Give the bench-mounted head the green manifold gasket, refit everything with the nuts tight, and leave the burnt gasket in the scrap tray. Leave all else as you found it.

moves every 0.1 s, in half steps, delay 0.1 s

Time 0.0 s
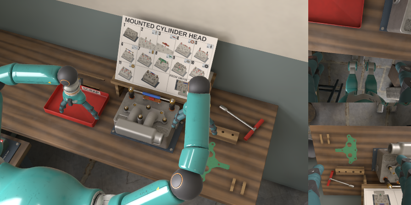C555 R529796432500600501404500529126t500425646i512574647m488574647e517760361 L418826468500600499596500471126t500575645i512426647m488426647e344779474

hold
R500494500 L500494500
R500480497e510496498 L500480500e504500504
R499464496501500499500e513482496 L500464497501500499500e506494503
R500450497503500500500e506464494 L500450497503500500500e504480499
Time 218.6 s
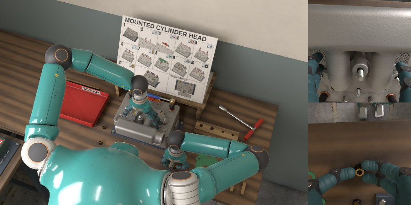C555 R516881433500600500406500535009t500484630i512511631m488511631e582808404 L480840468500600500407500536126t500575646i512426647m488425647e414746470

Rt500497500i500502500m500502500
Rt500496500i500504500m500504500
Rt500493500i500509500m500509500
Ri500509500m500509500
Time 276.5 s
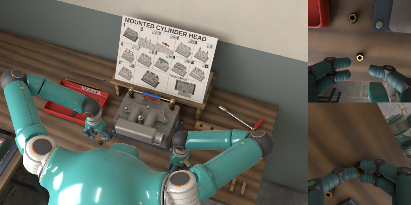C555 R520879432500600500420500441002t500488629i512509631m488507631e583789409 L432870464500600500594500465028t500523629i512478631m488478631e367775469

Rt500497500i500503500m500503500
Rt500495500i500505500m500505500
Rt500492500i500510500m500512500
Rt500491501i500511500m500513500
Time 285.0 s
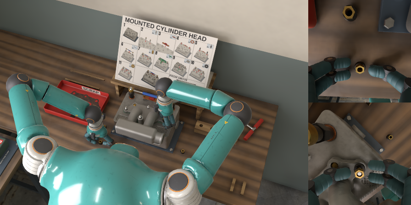C555 R506844470500600500541500409027t500477629i512521631m488521630e565772428 L432882464500600500594500465027t500522629i512479631m488479631e369783470

R523464477500526500500 Li500506500m500505500
R540486464500546500500e538478464 L500500500t500497500i500506500m500505500
R548514455500554500500 Lt500497500i500506500m500505500
R546540456500552500500 Lt500497500i500506500m500505500
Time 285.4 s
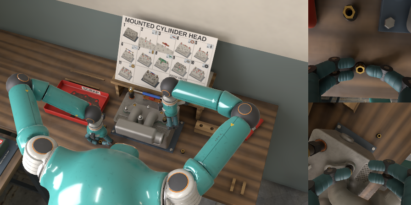C555 R513841464500600501514501401027t500477629i512521631m488521630e572768422 L432882464500600500594500465016t500518630i512486631m488485631e369783471

R540568459498546501500 Lt500496500i500506500m500505500
R534582465498542501500 Lt500496500i500506500m500505500
R532588468500538500500 Lt500501500i500501500m500505500
R530586468500536500500e519538478 Lt500499499i500502498m500502499
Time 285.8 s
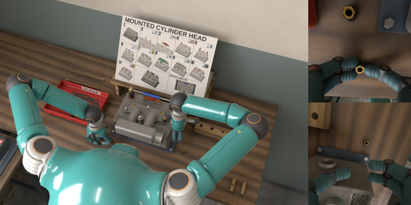C555 R521857456500600500482500402027t500477629i512521631m488521630e578776416 L432881464500600500594500465010t500516630i512490632m488489632e368783470

R526576474500530500500e515532481 Lt500496497i500504496m500503497
R520558482500522500500 Lt500495497i500504497
R511534488500512500500
R503510497 Li500505498m500503498
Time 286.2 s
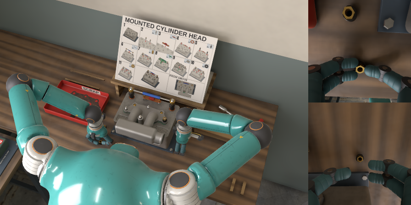C555 R525870451500600500465500406027t500477629i512521631m488521630e581782413 L432882464500600500594500465010t500516629i512490631m488490631e369783470

R500500500 Lt500494497i500506497m500504498
R500500500500500500500
R500500500
hold
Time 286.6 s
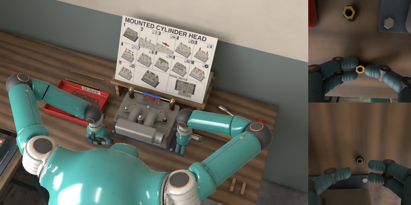C555 R525870451500600500465500406027t500477629i512521631m488521630e581782413 L432882464500600500594500465010t500516629i512490631m488490631e369783470

R498504501500494500500 L500488500
R498510501500484500500 L500464500
R498516501500476500500 L501438502e491454496
R500520500500474500500 L500420500
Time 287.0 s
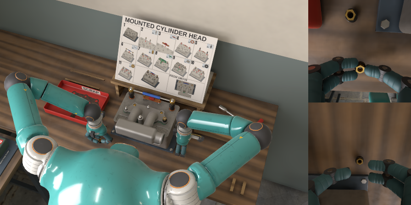C555 R525872451500600500475500403027t500477629i512521631m488521630e580783413 L432874464500600500594500465010t500516629i512490631m488490631e367778470

R499524498500480500500 L499408498
R498530501500490500500 L500402500
R498534501 L500404500
R500530500 L500406500e486442479
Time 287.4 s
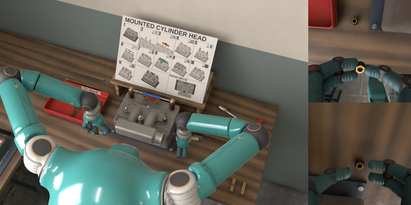C555 R525878451500600499484499401027t500477629i512521631m488521630e579787414 L432854464500600500594500465010t500516629i512490631m488490631e363766466

R500520500 L507408504500496500500
L520410513500486500500
L537424527498472501500
L555444540498460501500
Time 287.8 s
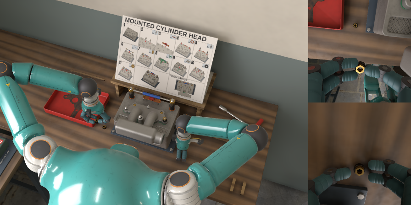C555 R525881451500600500484500401027t500477629i512521631m488521630e579789415 L438833468501600500598499479010t500516629i512490631m488490631e364756464

L571466551500450500500
L578486555500444500500e579490529
L578498555500444500500
L576504555502444499500
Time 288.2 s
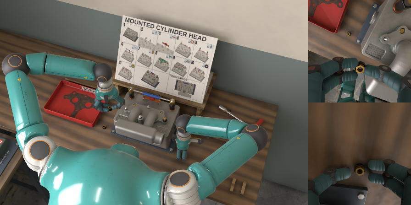C555 R525881451500600500484500401027t500477629i512521631m488521630e579789415 L452830478500600500599500515010t500516629i512490631m488490631e380754470

R499502498 L565514546500452500500
L547522534500466500500
L526532519502480499500
L509542508
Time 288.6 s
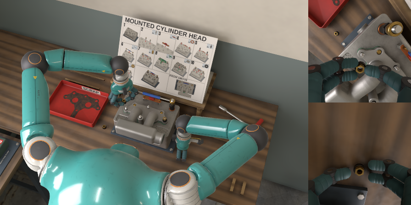C555 R525881451500600499484500401027t500477629i512521631m488521630e579789415 L463835486500600499591501541010t500516629i512490631m488490631e391757474

L501536502
hold
hold
hold
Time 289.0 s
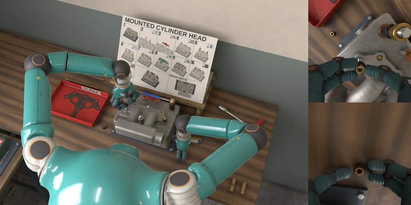C555 R525881451500600500484500401027t500477629i512521631m488521630e579789415 L463840486500600500591500541010t500516629i512490631m488490631e392760474

L500510500
L500520500
L500518500
L500512500
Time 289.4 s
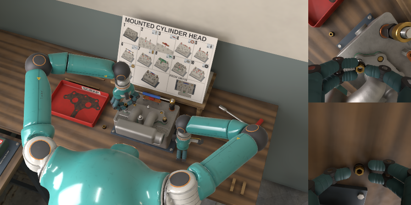C555 R525881451500600499484500401027t500477629i512521631m488521630e579789415 L463842486500600500591500541010t500516629i512490631m488490631e392761475

L499508498
L499508498
hold
L502504499
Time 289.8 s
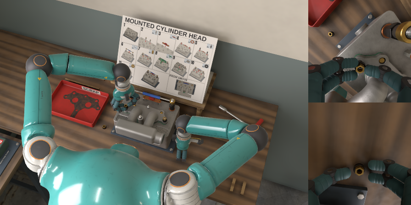C555 R525881451500600500484500401027t500477629i512521631m488521630e579789415 L463844486500600500591500541010t500516629i512490631m488490631e392762475

L502504499
L500506500
L500506500
L500506500
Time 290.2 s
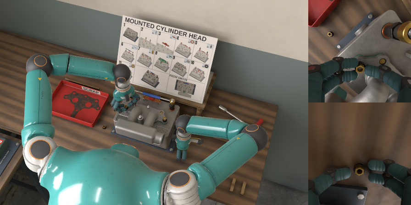C555 R525881451500600500484500401027t500477629i512521631m488521630e579789415 L463845486500600500591500541010t500516629i512490631m488490631e392763475

L500508500
L500508500
L500506500
hold
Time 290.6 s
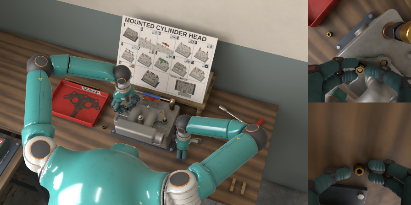C555 R525881451500600500484500401027t500477629i512521631m488521630e579789415 L463846486500600500591500541010t500516629i512490631m488490631e393763475

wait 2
Lt500497499i500503499m500502499
Lt500499500i500501500m500501500
Lt500502500i500498500m500498500
Lt500503500i500497500m500497500
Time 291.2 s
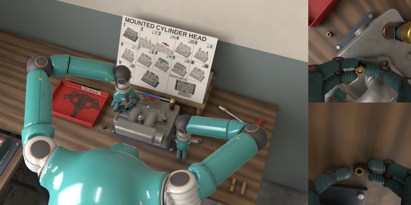C555 R525881451500600500484500401027t500477629i512521631m488521630e579789415 L463847486500600500591500541010t500516630i512490631m488490631e393764475

Lt500505500i500495500m500495500
Lt500507500i500490500m500490500
Lt500504500
hold
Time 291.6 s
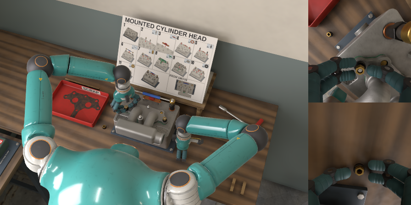C555 R525881451500600500484500401027t500477629i512521631m488521630e579789415 L463847486500600500591500541022t500522630i512483631m488483631e393764475

hold
Li500499499
hold
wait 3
R502500499t500505500i500495500m500495500 L500474500
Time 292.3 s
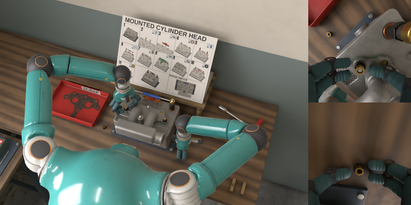C555 R525881451500600500484500401027t500477629i512521631m488521630e579789415 L463847486500600500591500541027t500523630i512479630m488479631e393764475

L498448501500498500500
R502498499t500505500i500495500m500495500 L492432500500494500500e486458487
Rt500503500i500495500m500495500 L481436499500486500500
Rt500502500i500495500m500495500 L460478497500468500500
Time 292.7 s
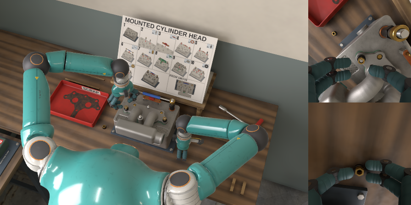C555 R525881451500600500484500401016t500483629i512516631m488516630e579789414 L461834486500600500589500546027t500523630i512479630m488479631e389756473

Rt500502500i500495500m500495500 L438532495498450501500
Rt500503500i500495500m500495500 L434564496498446501500
Rt500504500i500495500m500495500 L441574498500452500500
Rt500499500i500497500m500500499 L449582498500458500500
